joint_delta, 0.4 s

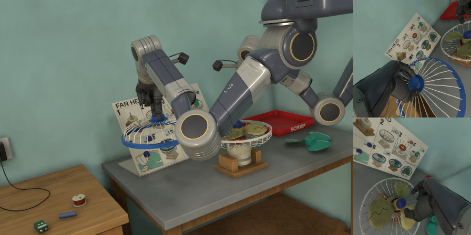R joints -52 44 -2 86 -35 -110 50, 442 107 225, 0 -1 -100, 97 -25 0, 29, tips 15 16 124, 16 77 125, 7 44 74, -10 40 66, -22 39 59. L joints 81 60 -54 99 72 -91 -18, 443 407 270, 0 0 -100, -94 34 0, 33, tips 15 -23 124, 24 -71 125, 5 -71 125, -10 -43 56, -22 -42 51. Torso joints 595. Base. Camera -560 848 541, 86 -43 -25, -47 -87 -12

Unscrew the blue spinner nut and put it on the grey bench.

R496503501494500501510499t500501500i500500500m500500501r500500499l500500500 L501503503494502498493485t505462485i497522493m500520492r500500500l500500500 B500500500
